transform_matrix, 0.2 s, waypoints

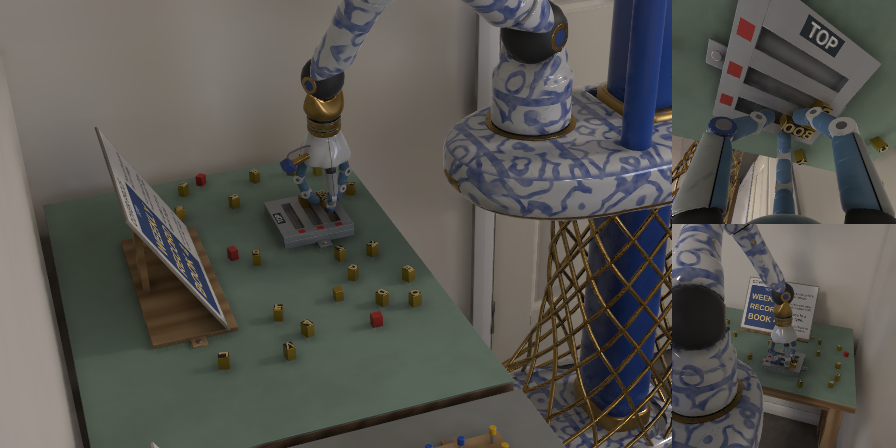R 417 -97 40, -1 -11 -99, -6 -99 11, 25, tips 0 -21 147, 18 10 146, -18 11 147. Base. Camera 915 1582 990, -25 -83 -50, -95 32 -5
matrix: 0.998 -0.058 -0.010 0.417 -0.059 -0.992 -0.114 -0.097 -0.004 0.114 -0.993 0.040; gripper: 0.025; thumb: 0.000 -0.021 0.147; index: 0.018 0.010 0.146; middle: -0.018 0.011 0.147
base: 0.000 0.000 0.000

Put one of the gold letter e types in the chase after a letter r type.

gripper: 0.028; index: 0.019 0.011 0.147; middle: -0.020 0.011 0.146
